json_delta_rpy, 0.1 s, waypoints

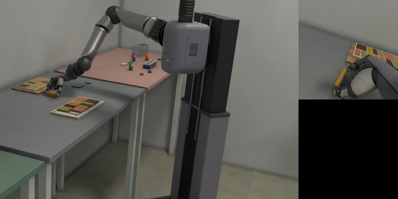R 531 -328 19, 44 33 -83, 60 -80 0, 31, tips 13 9 106, 13 68 107, 6 37 59, -8 34 53. Base. Camera 969 1488 605, -44 -84 -30, -89 44 9

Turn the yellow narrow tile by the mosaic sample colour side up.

{"arm": {"position": {"x": 0.0, "y": 0.0, "z": 8.0}, "rotation": {"roll": -7.4, "pitch": 9.4, "yaw": -0.6}, "grip": 0.48, "thumb": {"thumb_x": 0.0, "thumb_y": -9.0, "thumb_z": -1.0}, "index": {"index_x": 0.0, "index_y": 11.0, "index_z": -1.0}, "middle": {"middle_x": 0.0, "middle_y": 0.0, "middle_z": 4.0}, "ring": {"ring_x": 0.0, "ring_y": 0.0, "ring_z": 3.0}}, "base": {"forward": -0.6, "left": -0.1, "turn_left": 0.0}}
